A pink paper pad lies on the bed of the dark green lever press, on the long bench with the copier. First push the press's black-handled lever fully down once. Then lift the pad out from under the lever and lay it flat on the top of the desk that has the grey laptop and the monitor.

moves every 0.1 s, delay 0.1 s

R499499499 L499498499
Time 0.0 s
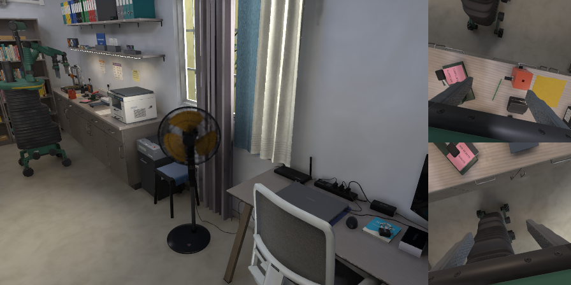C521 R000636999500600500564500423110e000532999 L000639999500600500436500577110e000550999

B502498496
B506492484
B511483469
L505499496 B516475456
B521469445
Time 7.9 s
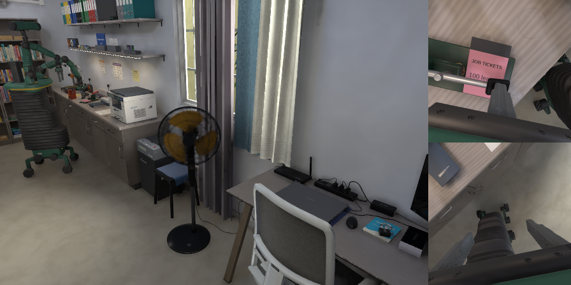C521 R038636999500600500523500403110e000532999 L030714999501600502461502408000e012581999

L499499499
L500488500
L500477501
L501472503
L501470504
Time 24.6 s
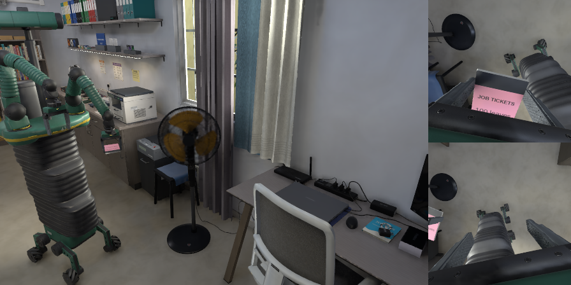C521 R272636641500600500451500413110e203532663 L322693701492598519409500459099e283562703

B537486499
B533487499
B530487499
B528488499
B525490499
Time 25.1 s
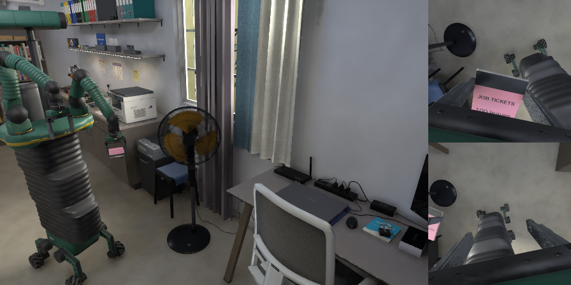C521 R285636625500600500451500413110e216533646 L335693685492598519409500459099e296562686

B522492499
B519493499
B516493499
B513494500
B510496500
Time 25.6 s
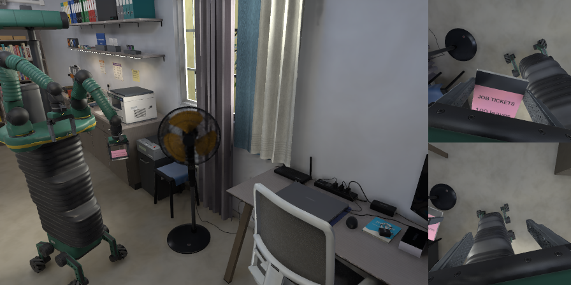C521 R292636615500600500451500413110e224533636 L343693675492598519409500459099e304562676

B506498499
B503499500
hold
hold
hold
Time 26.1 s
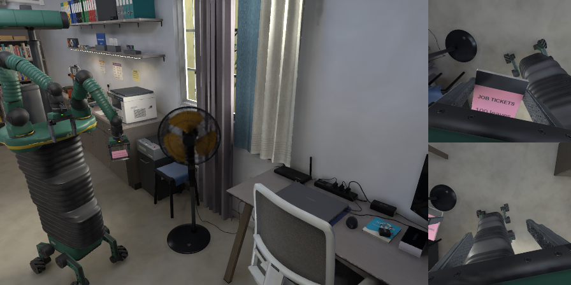C521 R294636613500600500451500413110e226532634 L344693674492598519409500459099e306562673

hold
hold
hold
B504500501
B510499502
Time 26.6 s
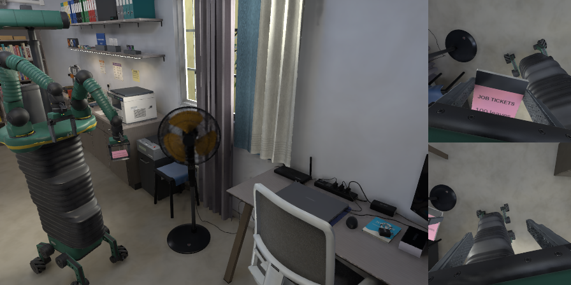C521 R294636614500600500451500413110e226533634 L344693674492598519409500459099e306562673

B516499503
B522499504
B528499505
B534498506
B539498507
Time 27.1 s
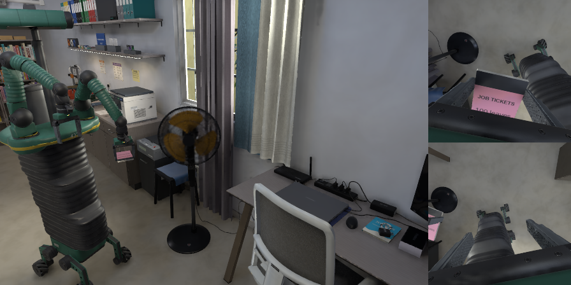C521 R305636608500600500452500412110e236533628 L354693669492598519409500458099e315562669

B545498509
B550498510
B554497510
B558497511
B562497512
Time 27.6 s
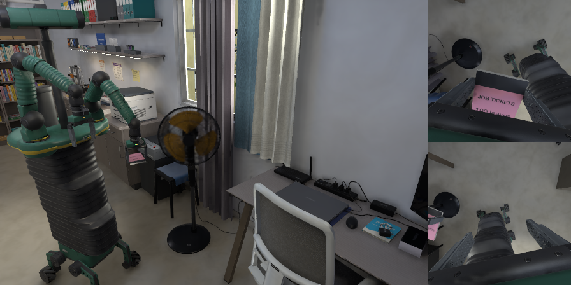C521 R330636597500600500455500411110e259533615 L378693659491598518411500455099e337562658

B564497512
B567497512
B569497513
B571497514
B572497514
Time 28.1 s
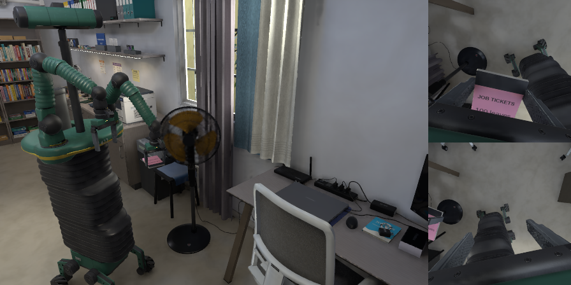C521 R366636582500600500460500408110e293533598 L410693647490598518413500450099e369562645

B572497514
B572497513
B572496513
B570496513
B568497513
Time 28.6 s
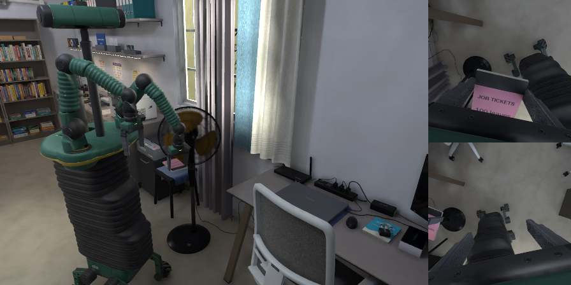C521 R405636569500600500465500406110e332533580 L446693636489598518416500446099e405562631

B566498513
B563497512
B559497511
B555497511
B551498510
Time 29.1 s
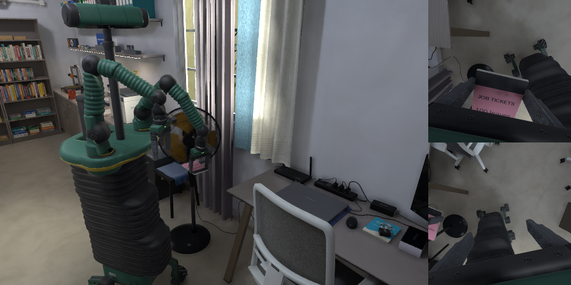C521 R441636559500600500469500405110e367533567 L478693628488598517419500442099e438562621

B546498509
B541498508
B536498506
B531498505
B525499505
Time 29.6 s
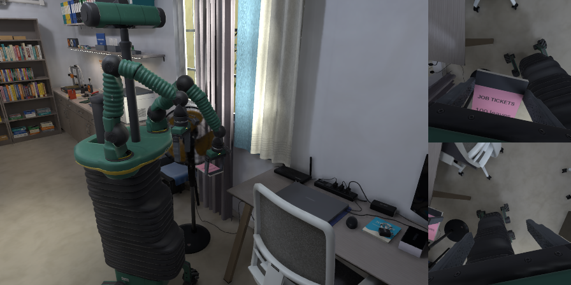C521 R464636553500600500472500404110e392532558 L500693623488598517420500440099e461562615

B518499504
B512499502
hold
hold
hold
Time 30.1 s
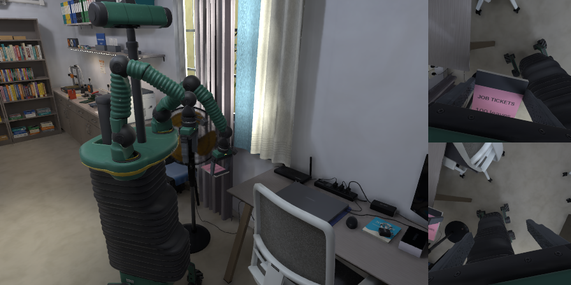C521 R471636551500600500473500404110e401532555 L506693622487598517421500439099e469561613

hold
hold
hold
hold
hold
